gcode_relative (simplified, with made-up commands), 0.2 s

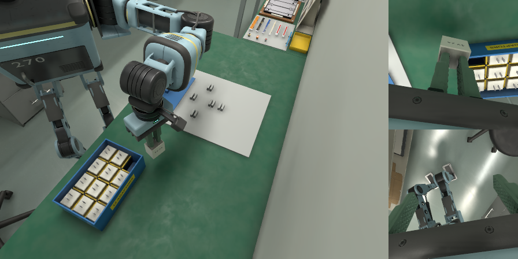R 280 -298 257, 0 0 -100, -26 -97 0, 110. L 562 224 155, 0 0 -100, 34 -94 0, 13. Base. Camera 908 152 682, -51 29 -81, 43 90 5

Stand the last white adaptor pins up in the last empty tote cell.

T2 G91 G1 X-5.8 Y-30.2 Z-2.2 A0.0 B-0.3 C7.8 S0.3
